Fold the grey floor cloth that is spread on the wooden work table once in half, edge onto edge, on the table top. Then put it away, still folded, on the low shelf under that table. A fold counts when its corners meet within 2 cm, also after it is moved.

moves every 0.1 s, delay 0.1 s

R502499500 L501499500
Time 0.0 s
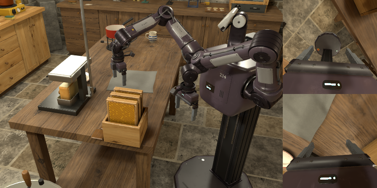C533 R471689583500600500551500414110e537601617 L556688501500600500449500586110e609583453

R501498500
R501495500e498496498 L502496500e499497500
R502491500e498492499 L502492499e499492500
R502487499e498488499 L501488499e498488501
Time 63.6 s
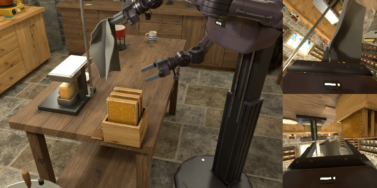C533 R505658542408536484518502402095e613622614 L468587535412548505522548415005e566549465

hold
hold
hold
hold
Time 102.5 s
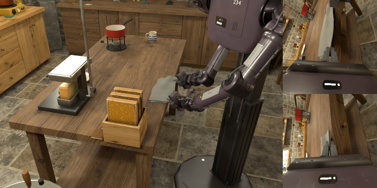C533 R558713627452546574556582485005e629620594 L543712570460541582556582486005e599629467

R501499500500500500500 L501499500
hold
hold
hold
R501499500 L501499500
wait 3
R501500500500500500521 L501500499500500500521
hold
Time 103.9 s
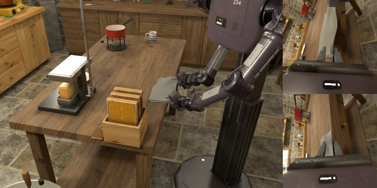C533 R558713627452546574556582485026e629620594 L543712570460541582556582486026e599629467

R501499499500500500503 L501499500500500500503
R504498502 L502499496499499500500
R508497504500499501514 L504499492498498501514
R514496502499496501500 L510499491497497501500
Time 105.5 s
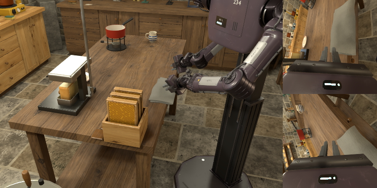C533 R552690633467560573524580445008e638609597 L536690569454556569567573485009e594621455

R475480510492515506493 L474480506497498496491
R476481509492514506500 L476481506498498496500
R477482509493513505500 L478483506498497496500
R483486507494510504500 L483486505498498497500
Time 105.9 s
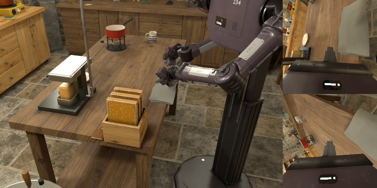C533 R539681638479568571502573431000e628620594 L523681572455562564573567485000e586616461

R490491504496507503500 L490490503499499498500
R497495501 L496495501
R500498499500501501500 L501498500
hold
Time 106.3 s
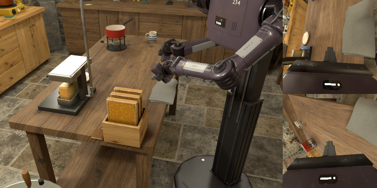C533 R536678639482570569495570429000e624624593 L519678573456564563574566485000e584615463

hold
hold
hold
hold
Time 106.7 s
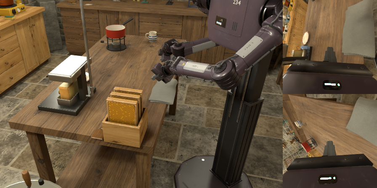C533 R536678639482570569495570429000e624624593 L519678573456564563574566485000e584615463

L500499500
hold
hold
hold
R502502500e499503503 L501502499e497501501
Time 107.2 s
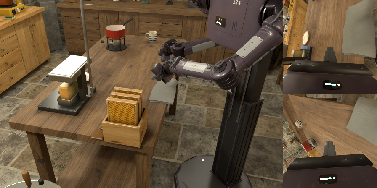C533 R536678639482570569495570429000e624624593 L519678573456564563574566485000e584615463

R502508500e499510503 L501509499e497507501
R501516500e499518501 L502516500e499516501
R501522500e499521500 L502521500e500521502
R501526500e499521500 L501526500e501522503
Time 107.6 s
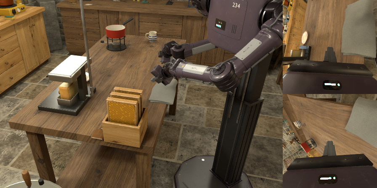C533 R536684639482570569495570429000e624630594 L519684573456564563574566485000e583621463

R502523499e499521500 L501523500e500521503
R501520499e499521500 L502520500e500521501
R501518500e499521500 L502518499e500520500
R502518500e499521500 L502518499e500520501
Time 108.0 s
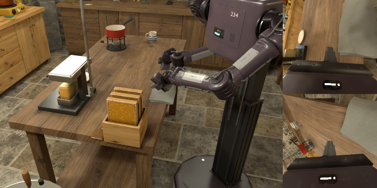C533 R536694639482569570495570429000e624637594 L519694573456564563574566485000e583628464

R502518499e499521500 L501517500e499519501
R501519499e499521501 L501518500e499520501
R501517500e499521501 L501517500e499520501
R501513500e499520501 L501513500e499518499
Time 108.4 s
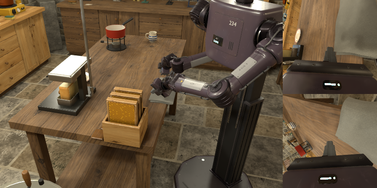C533 R536702639482570569495570429000e624646594 L519702573456564563574566485000e583637464

Re499512500 L501506499e499510499
hold
R502500500
hold
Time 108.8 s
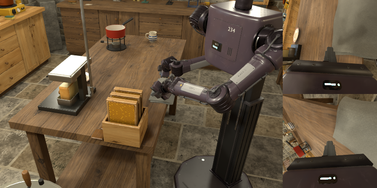C533 R536706639482570569495570429000e624651594 L519706573456564563574566485000e583642463

hold
R500501500 L500501501
R498503501 L498503502
R495506502 L496507504
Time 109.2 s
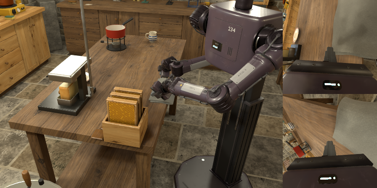C533 R536706639482570569495570429000e624651594 L519706573456564563574566485000e583642463

R493508503 L495509506
R493509503 L493509507
R493509503 L493509506
R495506502 L496507504
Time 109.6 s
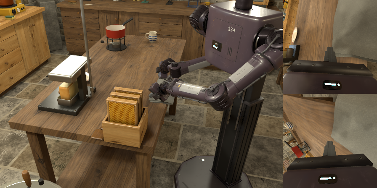C533 R533710641482570569495570429000e621653594 L516710576456564563574566485000e582643468

R498503501 L498503503
R500501500 L500501501
hold
hold
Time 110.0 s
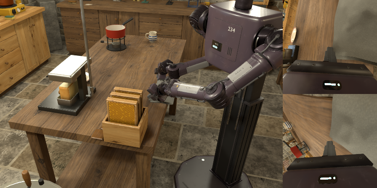C533 R531712641482570570495570429000e620654595 L514712577456564563574566485000e582643471

hold
R501500499
R501502499 L500501500
R501503500 L500503499
R501504500 L501504499
